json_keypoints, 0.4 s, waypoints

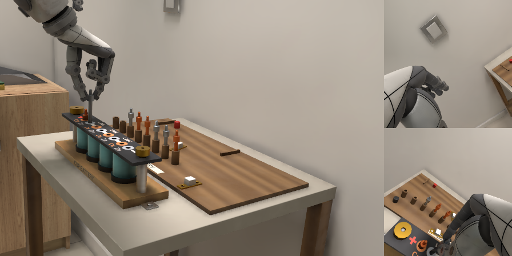R 472 -34 143, 1 1 -100, 100 -1 1, 1, tips 17 38 134, 17 63 135, 7 48 68, -11 46 60. L 539 342 305, 0 0 -100, -100 0 0, 104, tips 9 10 133, 25 -112 135, 6 -113 135, -11 -113 131. Base. Camera 111 -868 343, 58 76 -28, 81 -59 7
{"right": {"points": [471.0, -35.0, 262.8, 462.0, -34.1, 142.7, 482.9, -34.4, 142.9], "thumb": [16.6, 38.4, 133.8], "index": [17.1, 62.8, 135.0], "middle": [6.6, 48.2, 68.1], "ring": [-10.7, 46.2, 60.2]}, "left": {"points": [539.5, 342.5, 425.0, 477.4, 342.3, 305.1, 601.1, 342.4, 304.9], "thumb": [8.8, 10.0, 133.1], "index": [24.9, -112.4, 134.9], "middle": [6.5, -112.6, 135.3], "ring": [-11.3, -113.2, 131.3]}, "base": [0.0, 0.0, 0.000]}

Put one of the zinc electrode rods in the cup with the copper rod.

{"right": {"points": [471.2, -34.7, 250.0, 462.6, -33.9, 129.9, 482.6, -34.1, 130.1], "thumb": [17.2, 51.5, 129.3], "index": [19.0, 50.5, 130.6], "middle": [6.6, 48.1, 68.0], "ring": [-10.7, 46.2, 60.1]}, "left": {"points": [539.6, 342.6, 424.9, 477.5, 342.5, 305.1, 601.2, 342.5, 304.8]}}
